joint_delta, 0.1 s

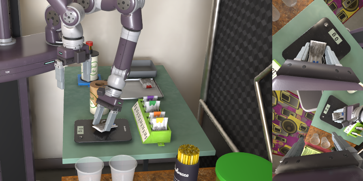R joints -37 15 23 101 1 42 37, 344 48 281, 0 0 -100, 0 100 0, 94. L joints 19 60 12 122 103 25 -31, 317 193 45, 3 -43 -90, -100 -7 0, 54. Torso joints 756. Base. Camera 1303 -617 793, -64 64 -42, 69 72 5

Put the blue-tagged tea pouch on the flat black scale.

R500500500500501500499500 L500505513489525504478524 B500500500
